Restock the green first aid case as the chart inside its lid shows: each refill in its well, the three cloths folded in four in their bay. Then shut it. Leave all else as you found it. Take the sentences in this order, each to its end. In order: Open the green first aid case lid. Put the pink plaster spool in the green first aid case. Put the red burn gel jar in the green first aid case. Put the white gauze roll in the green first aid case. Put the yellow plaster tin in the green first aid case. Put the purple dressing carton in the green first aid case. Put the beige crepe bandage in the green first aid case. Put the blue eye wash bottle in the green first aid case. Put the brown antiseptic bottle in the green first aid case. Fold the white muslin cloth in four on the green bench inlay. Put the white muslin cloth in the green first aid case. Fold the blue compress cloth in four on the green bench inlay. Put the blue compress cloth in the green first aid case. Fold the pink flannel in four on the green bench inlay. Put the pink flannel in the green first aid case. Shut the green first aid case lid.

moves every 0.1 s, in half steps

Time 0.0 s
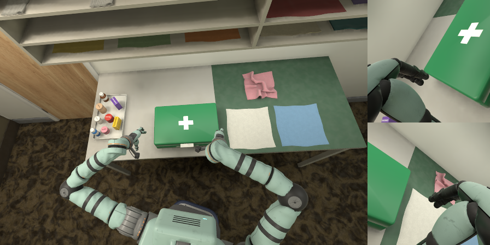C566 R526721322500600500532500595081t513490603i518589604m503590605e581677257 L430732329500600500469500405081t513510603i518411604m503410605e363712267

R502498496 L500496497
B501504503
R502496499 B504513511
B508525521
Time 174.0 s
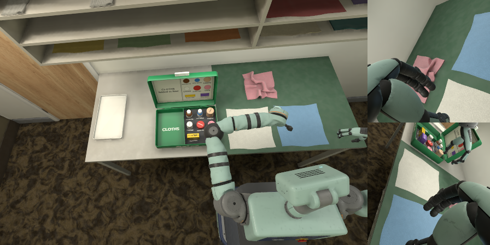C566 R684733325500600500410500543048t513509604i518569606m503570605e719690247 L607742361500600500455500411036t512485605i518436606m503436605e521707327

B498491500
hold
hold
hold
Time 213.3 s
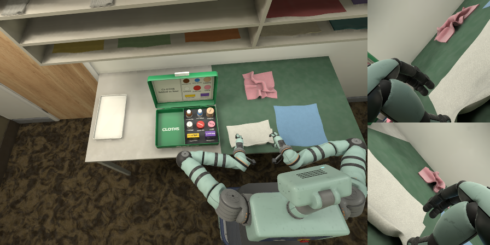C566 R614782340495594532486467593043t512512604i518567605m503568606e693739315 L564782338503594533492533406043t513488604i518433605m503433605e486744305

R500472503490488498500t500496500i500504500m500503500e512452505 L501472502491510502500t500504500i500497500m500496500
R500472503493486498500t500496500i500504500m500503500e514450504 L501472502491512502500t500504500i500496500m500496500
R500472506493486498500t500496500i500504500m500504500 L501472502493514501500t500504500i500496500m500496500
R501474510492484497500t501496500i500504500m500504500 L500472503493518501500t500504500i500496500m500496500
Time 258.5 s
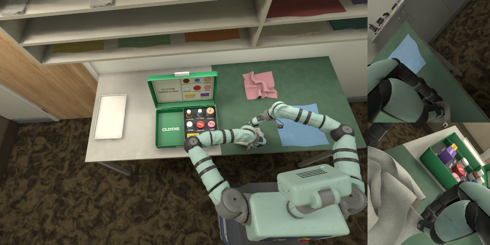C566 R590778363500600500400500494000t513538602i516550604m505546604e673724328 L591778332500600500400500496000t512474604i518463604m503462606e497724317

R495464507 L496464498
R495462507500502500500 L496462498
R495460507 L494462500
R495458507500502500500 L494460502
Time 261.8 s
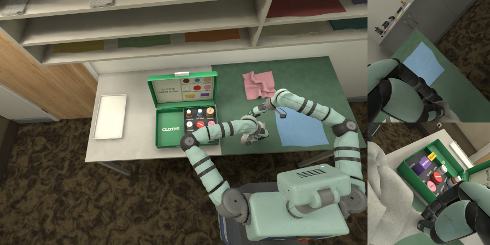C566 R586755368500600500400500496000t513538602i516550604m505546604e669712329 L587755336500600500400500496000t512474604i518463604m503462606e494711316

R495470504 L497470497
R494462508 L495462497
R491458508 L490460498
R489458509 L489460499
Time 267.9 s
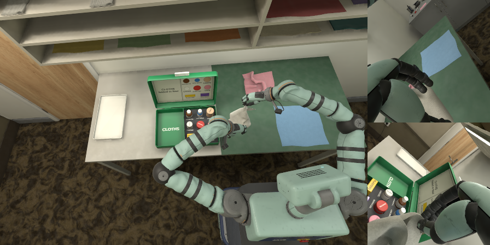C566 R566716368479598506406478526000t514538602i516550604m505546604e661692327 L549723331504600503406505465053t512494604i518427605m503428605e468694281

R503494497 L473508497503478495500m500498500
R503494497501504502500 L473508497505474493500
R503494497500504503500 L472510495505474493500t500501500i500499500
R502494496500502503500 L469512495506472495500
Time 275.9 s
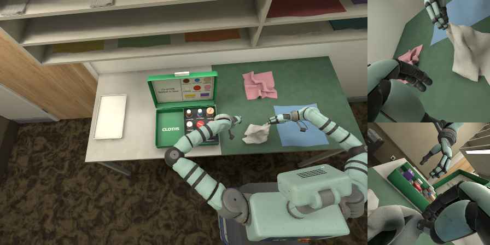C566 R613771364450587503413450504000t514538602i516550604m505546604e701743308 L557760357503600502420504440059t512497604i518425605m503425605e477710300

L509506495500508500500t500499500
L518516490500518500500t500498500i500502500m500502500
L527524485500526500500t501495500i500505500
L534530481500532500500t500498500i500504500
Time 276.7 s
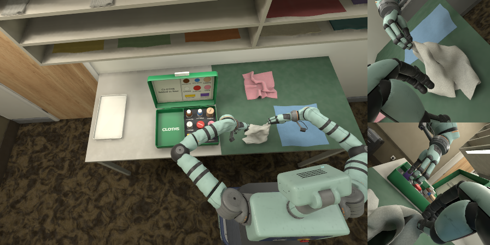C566 R613771364450587503413450504000t514538602i516550604m505546604e701743308 L568772352503600501404503473043t513487604i518433605m503430605e483721307

L529530485501526502500t500503500i500499500m500502500
L526530488500524500500t500499500i500501500
L525528489500522500500t500499500i500501500m500501500
L523528490500520500500t500499500i500501500m500502500
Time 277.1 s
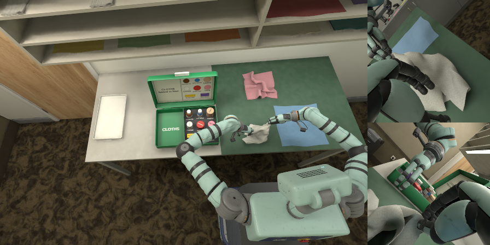C566 R613771364450587503413450504000t514538602i516550604m505546604e701743308 L574779349503600500400503492042t513487604i518434605m503431605e488727311

L523528493500520500500t500498500i500502500m500501500
L523526493500518500500t500493499i500505500m500503500
L522526492500518500500t500501500i500499500
L520526493500516500500t500502500i500498500
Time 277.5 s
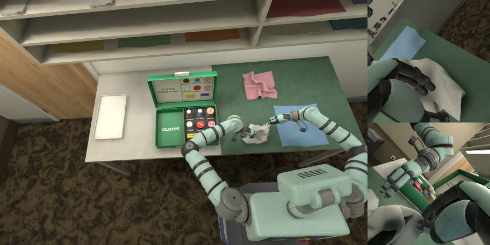C566 R613771364450587503413450504000t514538602i516550604m505546604e701743308 L579786348503600499400503507035t513483604i518437605m503434605e494733314

L515524495502512499500
L510522497502510499500e516514507
L506518498
L502514499
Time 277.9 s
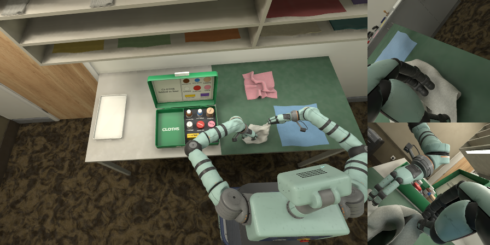C566 R613772364450587503413450504000t514538602i516550604m505546604e701743308 L582792348503600499401503514040t513487604i518434605m503434605e497736315

L499514498
L499514496
L500508497
L499504498
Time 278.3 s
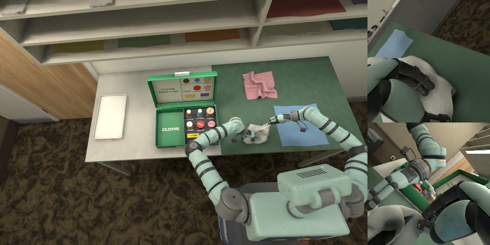C566 R613771364450587503413450504000t514538602i516550604m505546604e701743308 L582795348503600500401503514040t513487604i518434605m503434605e498738315

hold
hold
hold
Lt500495500i500505500m500505500
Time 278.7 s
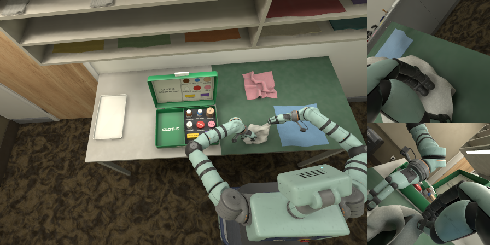C566 R613771364450587503413450504000t514538602i516550604m505546604e701743308 L582795348503600500401503514040t513487604i518434605m503434605e498738315

L499500498500500500500
hold
Li500504500m500505500
Lt500496500i500504500m500505500
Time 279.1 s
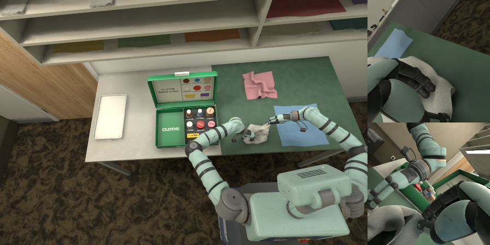C566 R613771364450587503413450504000t514538602i516550604m505546604e701743308 L582795348502600500401502514033t513485604i518439605m503440605e498738315

Lt500495500i500504500
Li500504500m500505500
Li500504500m500505500
Lt500499500i500504500m500505500
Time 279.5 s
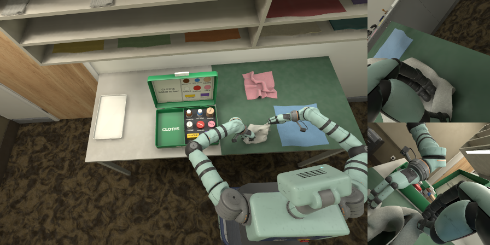C566 R613771364450587503413450504000t514538602i516550604m505546604e701743308 L582795348502600500401502514027t513485605i518444605m503445605e498738315

Li500504500m500505500
Li500504500m500505500
Li500505500m500505500
Li500505500m500505500
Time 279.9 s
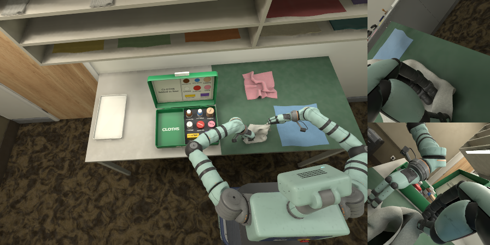C566 R613771364450587503413450504000t514538602i516550604m505546604e701743308 L582795348502600500401502514023t513486605i518449605m503451605e498738315

Li500505500m500505500
Li500505500m500505500
Li500505500m500505500
Li500506500m500505500
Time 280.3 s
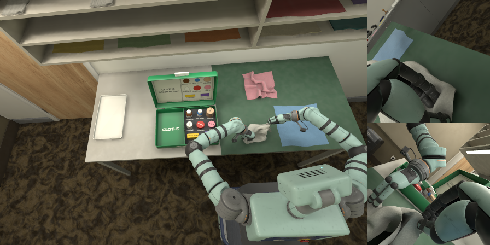C566 R613771364450587503413450504000t514538602i516550604m505546604e701743308 L582795348503600500401503514018t513486605i518455606m503456605e498738315

Li500506499m500505500
Li500506499m500505500
L499502498t500492499i499502499m500501499
Lt500487499i499504499m500501499
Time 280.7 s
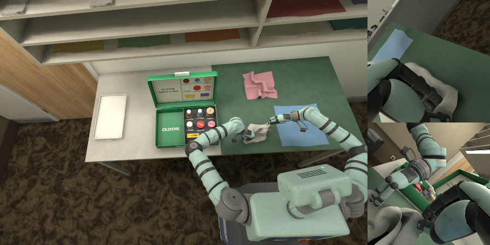C566 R613771364450587503413450504000t514538602i516550604m505546604e701743308 L582795348503600500401503514012t513486605i518461604m503462605e498738315

Lt500485498i499503499m500501499
Li500504499m500502499
Lt500488498i500503499m500503500
Li500503498
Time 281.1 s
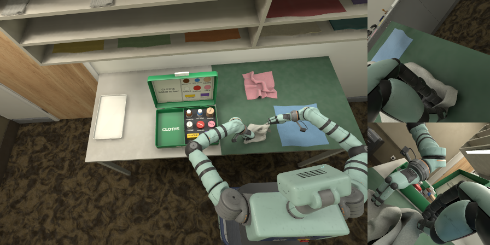C566 R613771364450587503413450504000t514538602i516550604m505546604e701743308 L582795348502600500401502514001t513477604i517464603m503463604e498738315

Lt500491498i500503498
Li499504498m501502499
hold
hold
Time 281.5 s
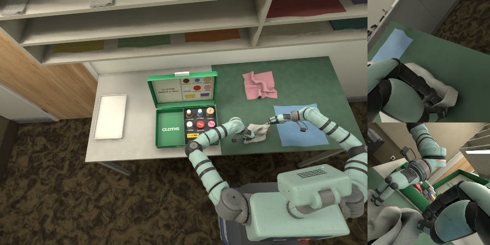C566 R613771364450587503413450504000t514538602i516550604m505546604e701743308 L582795348503600500401503514000t513476604i517463603m504464605e498738315

Lm500501499
Lt501484496i499508496m500503498
Lt502475491i498514493m500507496
Lt503471488i497516491m501508495
Lt503470487
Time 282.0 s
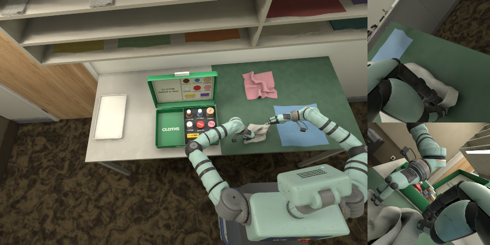C566 R613771364450587503413450504000t514538602i516550604m505546604e701743308 L582795348503600500401503514000t513476604i518465603m504464605e498738315

hold
hold
hold
L500496497t503469487
L499490496500498500500
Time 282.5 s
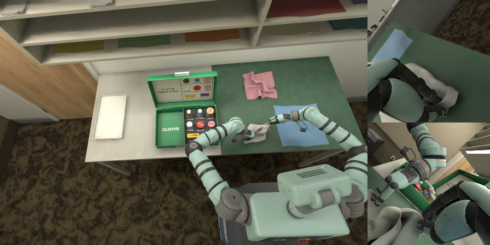C566 R613772364450587503413450504000t514538602i516550604m505546604e701743308 L582795348503600500401503514000t513475604i518464603m503464605e498738315

L499482493501496502500
L498476491i497516490
L497474490500498503500
L498476491
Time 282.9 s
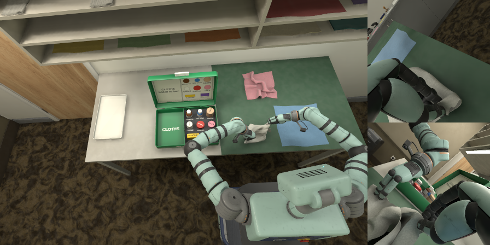C566 R613771364450587503413450504000t514538602i516550604m505546604e701743308 L581790346501600500401501512000t513474604i518463604m503463605e496735315

L498480494498498501500
L499484496
hold
hold
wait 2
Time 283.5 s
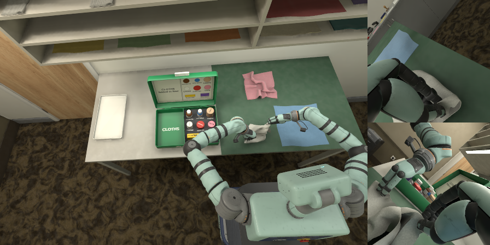C566 R613771364450587503413450504000t514538602i516550604m505546604e701743308 L581788346500600499401501511000t513474604i517463604m503463605e496733315

R503508500499500498500 L495494488501496502500
R505524503499500496500 L492488478501494502500
R508536503500500494500 L491484471500492500500
R511544506501500492500 L487482466500490500500
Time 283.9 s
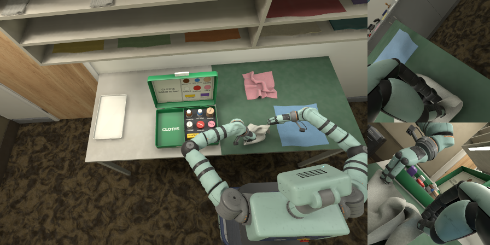C566 R614777365452588502412452505000t514538602i516550604m505546604e700745308 L580786342500600500400500507000t513474604i517463604m503463605e493731314

R511542506501500492500 L487484466500490500500
R508534503501500492500t502520490 L488488468499492498500
R505518503t502518491i501487495 L491492474499494498500
R501506502499500496500m499493497 L494494481500496500500
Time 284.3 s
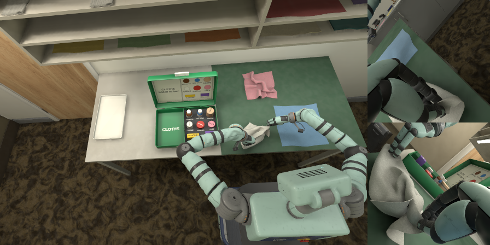C566 R616785367457590502410457504000t514538602i516550604m505546604e698747308 L577784336500600500400500500000t513474604i517463604m503463605e488728310

R502500499t501512495i501490497m499496498 L495496485
R502496499500500497500t499499500i501497500m499502500 L495498488498498501500
Rt499489502i501502501m500506501 L495498488
R502496499500500497500t499489502i501502501 L497498490500498500500
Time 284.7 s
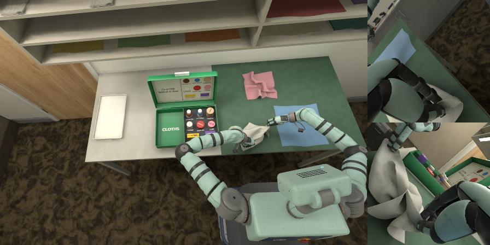C566 R617785367459591502409459504001t514536603i517550605m503548605e698747309 L576784333500600500400500498000t513474604i517463604m503463605e486727309

Rt499485502i501506501m500508501 L495498491
R499496498502500499500t499494501i500503500m500503500 L495498491500498500500
Rt500493500i500506500m500506500 L498496491
R500494497500502497500t500499500i500502500m500502500 L498496491
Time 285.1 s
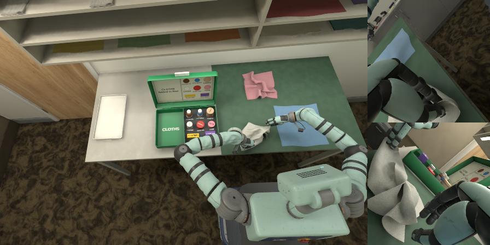C566 R617785367460592502408460504018t513524604i518555605m503555605e698746309 L576784332500600500400500497000t513474604i517463604m503463605e485727308

R502494499499502496500t500494500i500506500m500506500 L498498491
R501494502499500496500t500498500i500502500m500502500 L497498490
R503484503501500492500t500494500i500505500m500505500 L495498488
R504470505501502486500t500498500i500502500m500502500 L495498488
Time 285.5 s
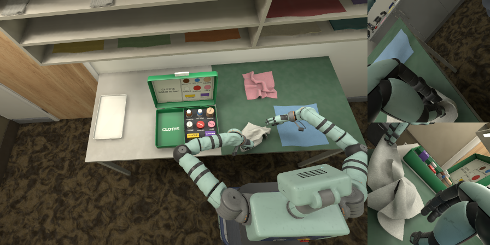C566 R617784368464593502407464505027t512520604i518559605m503559605e698743310 L575784330500600500400500497000t513474604i517463604m503463605e484727308

R504454507499504480500t500494500i500505500m500505500 L495496488
R502442509499506477500t500498500i500502500m500502500e494434526 L497496490
R499444511499508477500t500495500i500504500m500504500 L495498491
R495450510497508479500 L495498491
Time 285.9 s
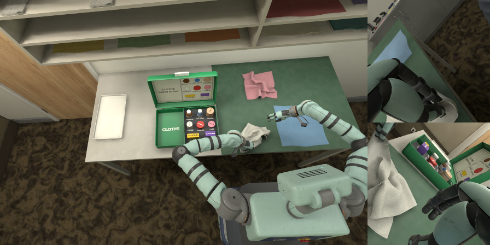C566 R618773370480598502403480510035t512516604i518563605m503563605e698730315 L574784328500600500400500497000t513474604i517463604m503463605e483727306

R480458507497510481500 L496496493
R461464504498512483500 L496496493
R443468504497514484500 L496498493
R434472504497516484500 L496498493
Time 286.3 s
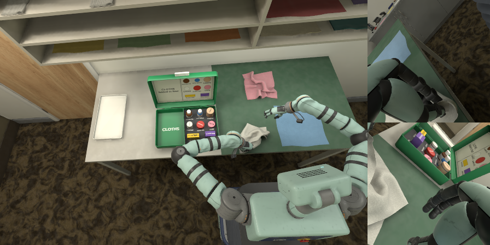C566 R611766372494600501402494519040t512513604i518565605m503565605e691721320 L573784327500600500400500497000t513474604i517463604m503463605e482727306

R440478501498516489500
R455484499499512493500
R477490498 L500496497
hold
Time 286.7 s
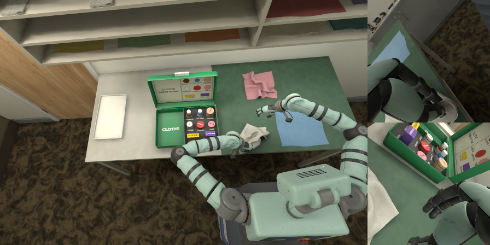C566 R601763373500600500404500527040t512513604i518565605m503565605e683716325 L573784326500600500400500497000t513474604i517463604m503463605e481727305

hold
hold
hold
hold
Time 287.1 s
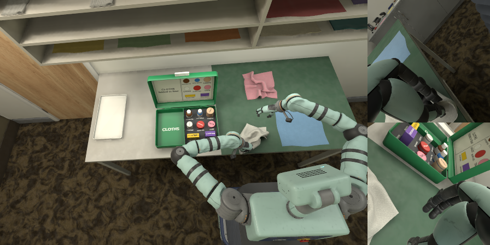C566 R601763373500600500404500527040t512513604i518565605m503565605e683716325 L573784326500600500400500497000t513474604i517463604m503463605e481726305

R492512494501508502500
R481528490501516502500i500501500m500501500
R475542487501522502500e488506505
R469552485501526502500
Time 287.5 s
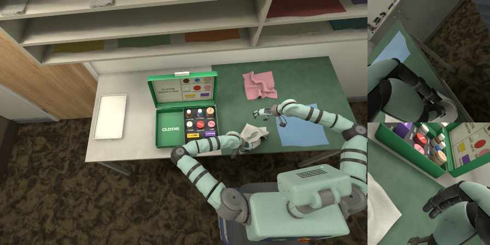C566 R597770371499600500408499540041t512513604i518566605m503566605e682717325 L573784326500600500400500497000t513474604i517463604m503463605e481726305

R469554485503524503500
R473550487503520503500
R478544487501512502500
R482538489
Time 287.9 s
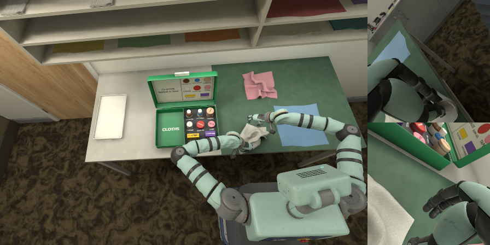C566 R591782368498600501414498551041t512513604i518566605m503566605e678721327 L573784326500600500400500497000t513474604i517463604m503463605e481726305

R484534490500502500500
R485532492
R486528493
R489526494
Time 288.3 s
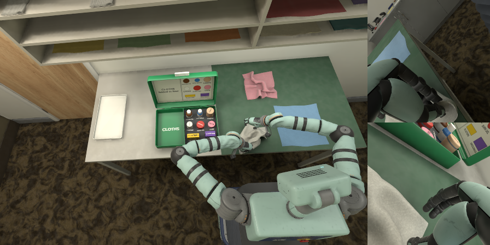C566 R587789367498600501414498551041t512513604i518566605m503566605e674726327 L573784326500600500400500497000t513474604i517463604m503463605e481726305

R496522495
R500518497
R502516496
R502514496
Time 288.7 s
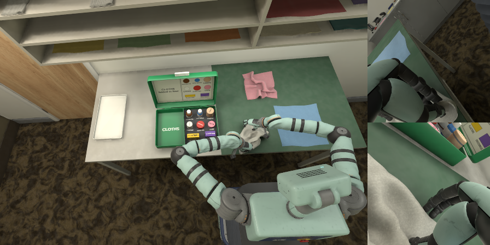C566 R587794367498600501414498551041t512513604i518566605m503566605e673730327 L573784326500600500400500497000t513474604i517463604m503463605e481726305

R502508499
R502504499
hold
R502502499
Rt501499500
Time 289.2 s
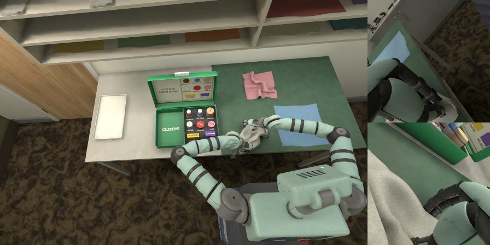C566 R587795367498600501414498552041t512512604i518566605m503566605e673731327 L573784326500600500400500497000t513474604i517463604m503463605e481726305

hold
Rt500503500i500497500m500497500
Rt500505500i500495500m500495500
R500500497m500495500
Ri500495500m500495500
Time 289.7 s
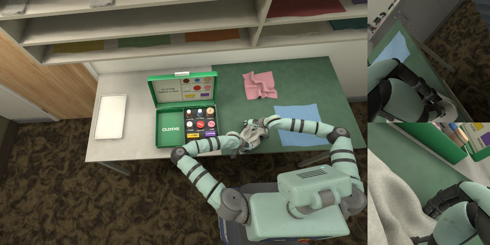C566 R587795367498600501414498552036t513513604i518562605m503562605e673731327 L573784326500600500400500497000t513474604i517463604m503463605e481726305

Rt500505500i500495500m500495500
Ri500495500m500495500
Ri500495500m500494500
Rt500505500i500495500m500494500
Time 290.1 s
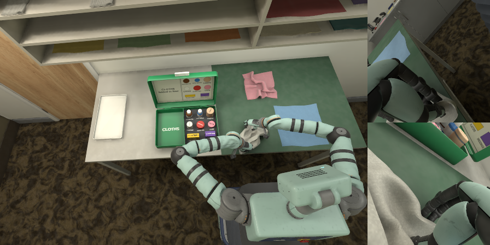C566 R587795367498600501414498552029t512514605i518556605m503555606e673731327 L573784326500600500400500497000t513474604i517463604m503463605e481726305

Rt500506500i500495500m500494500
Ri500495500m500494500
Rt500507500i500495500m500494500
Rt500507500i500495500m500494500
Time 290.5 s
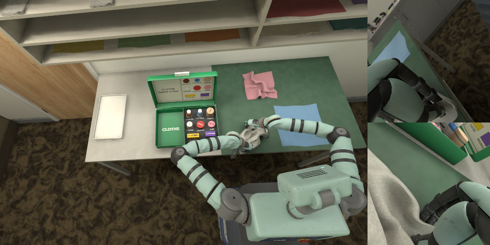C566 R587795367498600501414498552020t512516605i518550606m503548606e673731327 L573784326500600500400500497000t513474604i517463604m503463605e481726305

Rt500508500i500494500m500494500
Rt500508500i500494500m500494500
Rt500503499i500494499m500494499
Ri500494499m500494499
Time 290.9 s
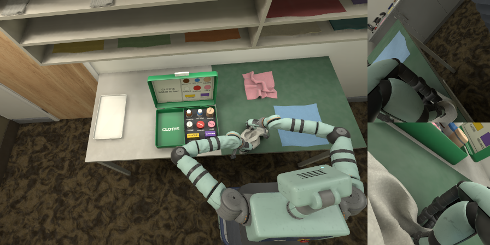C566 R587795367498600501414498552011t512519605i518543605m503541605e673731327 L573784326500600500400500497000t513474604i517463604m503463605e481726305

Ri500495499
Ri500496499
Rt501509499i499498499
Rt502519496i499493497m501496498
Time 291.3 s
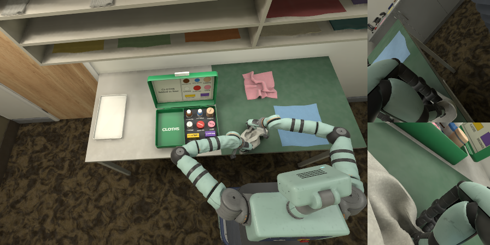C566 R587795367498600501414498552005t512521604i518539604m503538605e673731327 L573784326500600500400500497000t513474604i517463604m503463605e481726305

R502500499t503529491i498487493m501493496
Rt503529488i498484491m501491494
R499494498t503527488
R497488500500498500500
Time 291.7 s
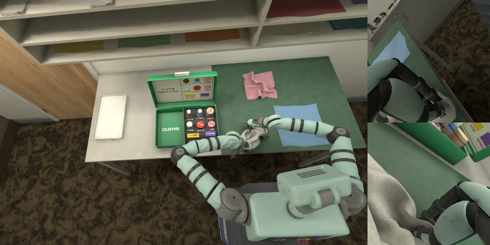C566 R587795367498600501414498551000t513528603i517538604m504536604e673731327 L573784326500600500400500497000t513474604i517463604m503463605e481726305

R496482501500494500500t503526488i498484491
R494476502500494500500t503526488i498483490
R494474505499494498500t503527488
R494476505499494498500
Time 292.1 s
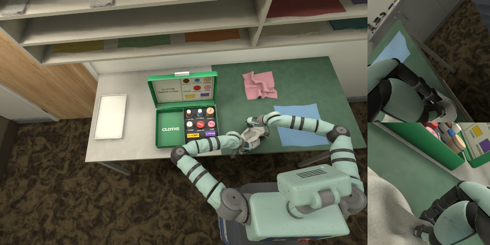C566 R585790369499600500412499547000t513529603i517538604m504536604e671728328 L573784326500600500400500497000t513474604i517463604m503463605e481726305

R493476504500494500500
R493476504500496500500
R495480504499496498500
R498484501
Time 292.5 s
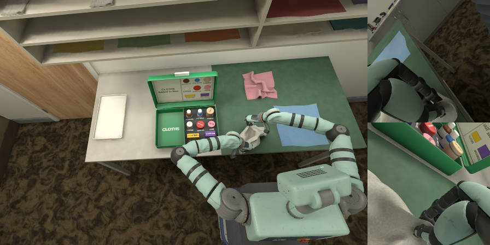C566 R584786370500600500410500544000t513529604i517538604m504537604e670726329 L573784326500600500400500497000t513474604i517463604m503463605e481726305

R499490498
hold
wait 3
R503498497
hold
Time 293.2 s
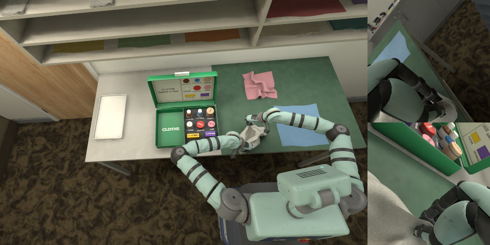C566 R584786370500600500410500544000t513529604i517538604m504537604e669725329 L573784326500600500400500497000t513474604i517463604m503463605e481726305

hold
hold
R497488503503498500500 L502492499500498500500
R492480509506498500500 L500484500500496500500
R487472516507498499500 L500474500500494500500
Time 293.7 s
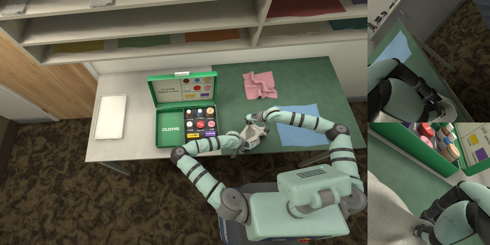C566 R583784371499600501410499543000t513529604i517538604m504537604e669725329 L573783327500600500400500495000t513474604i517463604m503463605e481725305

R483464520508498501500 L500466500500494500500
R480458520510496502500e477480507 L498462501500494500500
R480456520510496502500 L498462501500494500500
R481456521508498501500 L500460503500492500500
